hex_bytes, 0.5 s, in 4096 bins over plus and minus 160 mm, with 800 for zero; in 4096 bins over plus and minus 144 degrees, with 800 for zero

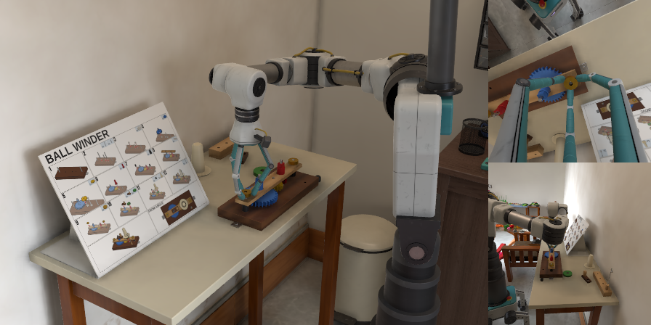R 12 791 1499, 0 100 0, -100 0 -8, 24, tips 0 -17 198, 18 11 199, -14 10 199. Base. Camera 869, 0 43 90, 100 -1 0

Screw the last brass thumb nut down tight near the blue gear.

81B7F3802801801B49F348068287F37D87E37F182F7D97EA800800800
